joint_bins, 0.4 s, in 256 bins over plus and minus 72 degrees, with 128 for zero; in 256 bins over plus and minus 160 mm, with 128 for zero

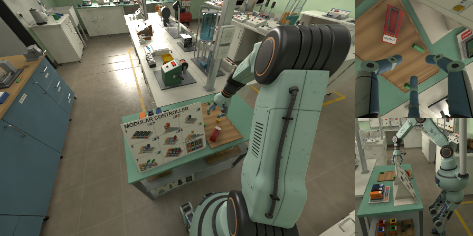R joints 30 27 101 21 49 -72, 446 -204 160, 9 19 -98, 88 45 17, 53, tips 0 -34 146, 29 18 147, -30 18 146. Torso joints 282. Base. Camera 44 183 728, 60 -22 -77, -35 -94 0

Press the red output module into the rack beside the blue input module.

122 128 143 102 118 135 95 128 128 128 128 128 128 128 128 128 128 128 128 128
